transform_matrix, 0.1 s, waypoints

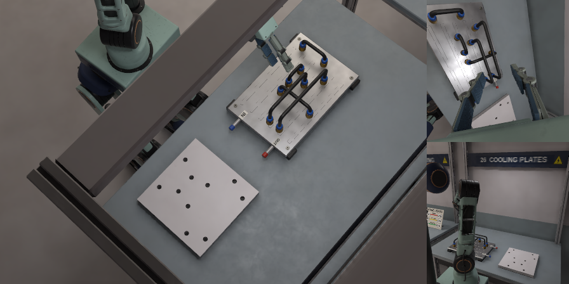R 470 197 250, 57 -4 -82, 82 -7 57, 61. Base. Camera 931 -532 1982, -25 23 -94, 78 62 -6
matrix: 0.077 0.818 0.570 0.470 0.997 -0.066 -0.041 0.197 0.004 0.572 -0.820 0.250; gripper: 0.061
base: 0.000 0.000 0.000

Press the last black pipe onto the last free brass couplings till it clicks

done
